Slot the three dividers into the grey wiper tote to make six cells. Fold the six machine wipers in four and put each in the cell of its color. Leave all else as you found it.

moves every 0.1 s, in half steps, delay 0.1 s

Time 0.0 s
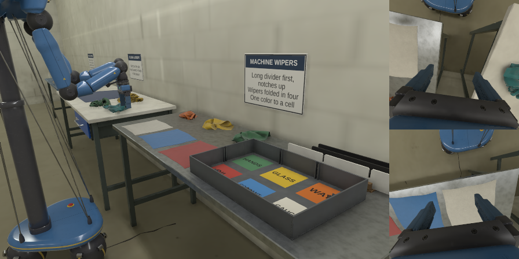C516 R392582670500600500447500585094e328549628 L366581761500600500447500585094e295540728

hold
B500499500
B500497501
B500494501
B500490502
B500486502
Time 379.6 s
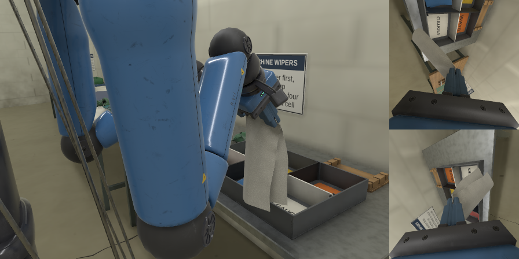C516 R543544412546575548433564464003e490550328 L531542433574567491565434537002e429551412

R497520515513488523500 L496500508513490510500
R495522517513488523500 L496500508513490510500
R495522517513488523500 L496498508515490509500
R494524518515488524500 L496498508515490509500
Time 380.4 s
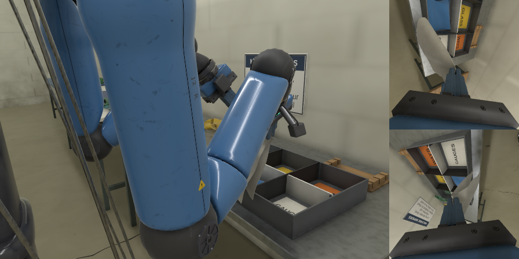C516 R541554420510573568419545463003e491550326 L529542437563576516569436534002e435551414

R494522521515488524500 L499500506513490510500
R492522522513488523500 L498500504513490510500
R492520522513490523500 L498500504513490510500
R492520522515490524500 L501502504513490510500
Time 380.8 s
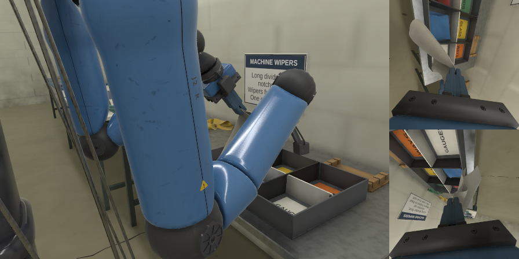C516 R540558424493566575416536460003e493550327 L529542438556579527571438533002e438550414

R492520522515488524500 L501502504513490510500
R492518522515488524500 L499502506515490509500
R494518521512490524500 L498504504513490510500
R494514518511490520500 L500504503512492508500
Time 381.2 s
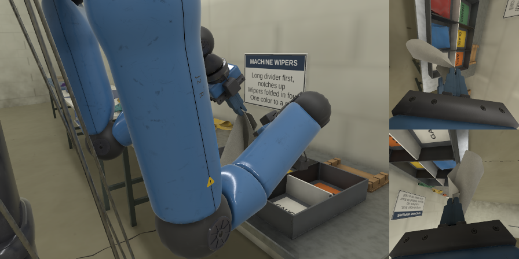C516 R538563429475554580413524456003e496550329 L529542439547579539573440532002e442550414

R494510515511492517500 L500502503511494507500
R496508511509494514500 L500502503507496505500
R498506507505496509500 L500502503505496503500
hold
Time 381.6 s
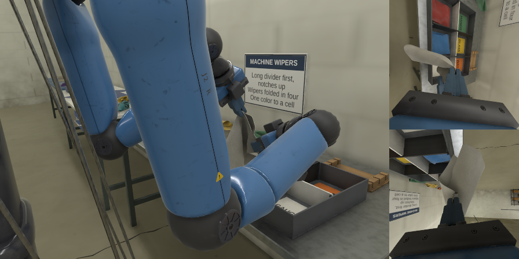C516 R537566433462543582414516452003e500549332 L529543440540578548575442532002e445550413

R498500501
hold
hold
hold
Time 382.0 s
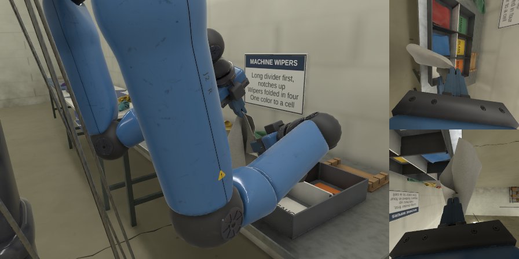C516 R537566433462542582414515452003e500549332 L529543440540578549575442531002e445550413

hold
hold
R499500498 L500500497
hold
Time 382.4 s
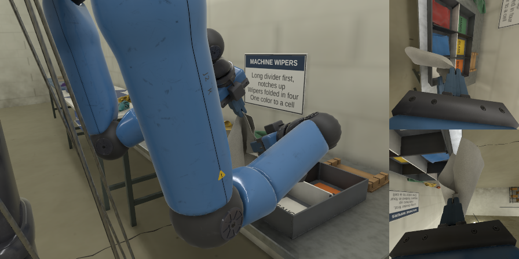C516 R537566433462542582414515452003e500549332 L529543440540578549575442532002e445550413

R499500498
hold
hold
hold
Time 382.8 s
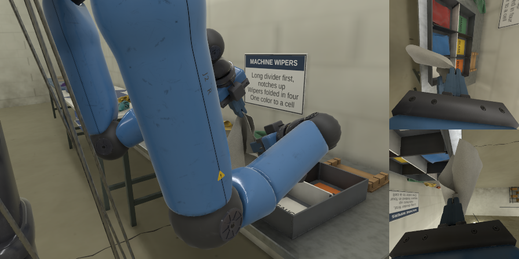C516 R537566433462542582414515452003e500549332 L529543439540578549575442531002e445550413

hold
hold
hold
hold
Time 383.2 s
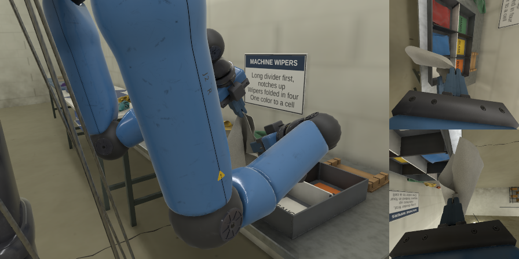C516 R537566433462542582414515452003e500549332 L529543439540578549575442531002e445550413

hold
hold
hold
hold
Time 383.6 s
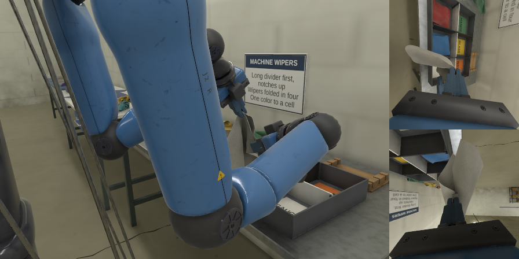C516 R537566433462542582414515452003e500549332 L529543439540578549575442531002e445550413

hold
hold
hold
hold
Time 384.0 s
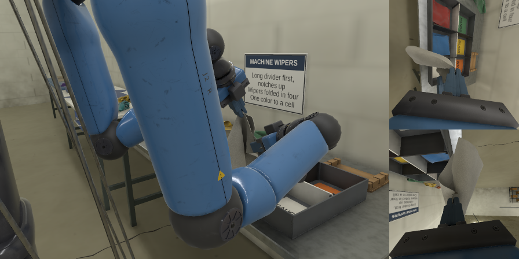C516 R537566433462542582414515452003e500549332 L529543439540578549575442531002e445550413

hold
hold
hold
hold
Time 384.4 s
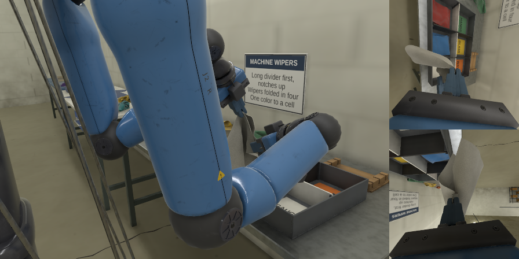C516 R537566433462542582414515452003e500549332 L529543439540578549575442531002e445550413

hold
hold
hold
hold
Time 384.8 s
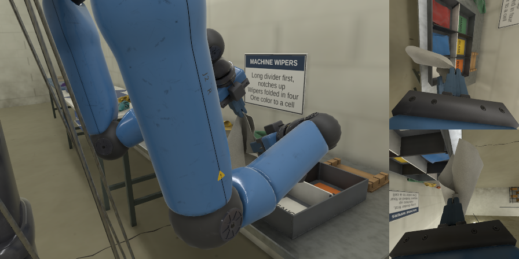C516 R537566433462542582414515452003e500549332 L529543439540578549575442531002e445550413

hold
hold
hold
hold
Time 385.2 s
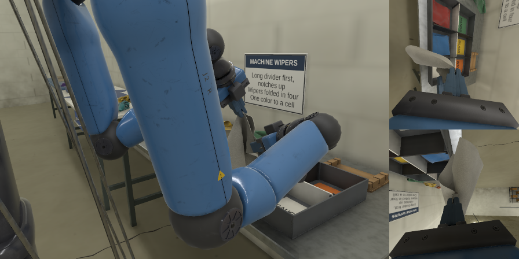C516 R537566433462542582414515452003e500549332 L529543439540578549575442531002e445550413

hold
hold
hold
hold
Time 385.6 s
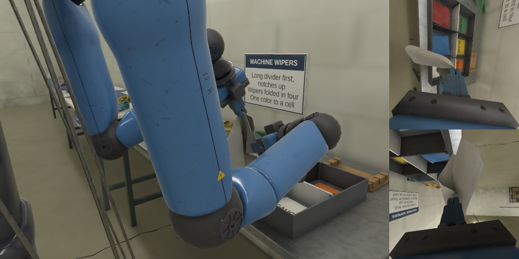C516 R537566433462542582414515452003e500549332 L529543439540578549575442531002e445550413

hold
hold
hold
hold
